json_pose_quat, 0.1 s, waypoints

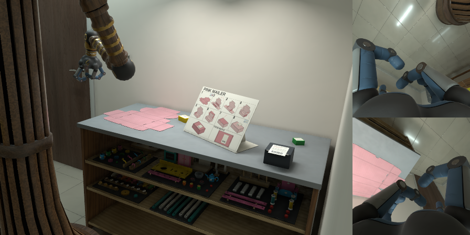R 508 158 1086, 8 21 -98, 24 95 22, 83, tips 0 35 122, 34 0 132, 0 138 162, -34 0 132. L 240 723 1108, 0 0 -100, 0 -100 0, 86, tips 0 -34 122, 34 0 132, 0 -140 160, -34 0 132. Base. Camera -819 -1173 1447, 84 46 -29, 49 -87 4
{"right": {"position": [0.508, 0.158, 1.086], "rotation": [0.026, 0.126, 0.986, 0.108], "gripper": 0.083, "thumb": [0.000, 0.035, 0.122], "index": [0.034, 0.000, 0.132], "middle": [0.000, 0.138, 0.162], "ring": [-0.034, 0.000, 0.132]}, "left": {"position": [0.240, 0.723, 1.108], "rotation": [0.001, 1.000, 0.000, -0.001], "gripper": 0.086, "thumb": [0.000, -0.034, 0.122], "index": [0.034, 0.000, 0.132], "middle": [0.000, -0.140, 0.160], "ring": [-0.034, 0.000, 0.132]}, "base": [0.000, 0.000, 0.000]}

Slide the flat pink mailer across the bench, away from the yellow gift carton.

{"right": {"position": [0.518, 0.158, 1.090], "rotation": [0.035, 0.184, 0.973, 0.132], "thumb": [0.000, 0.035, 0.123], "middle": [0.000, 0.139, 0.161]}, "left": {"rotation": [0.001, 1.000, 0.000, 0.000], "thumb": [0.000, -0.035, 0.122], "index": [0.033, 0.000, 0.133], "middle": [0.000, -0.139, 0.161], "ring": [-0.035, 0.000, 0.132]}, "base": [0.000, 0.001, 0.000]}
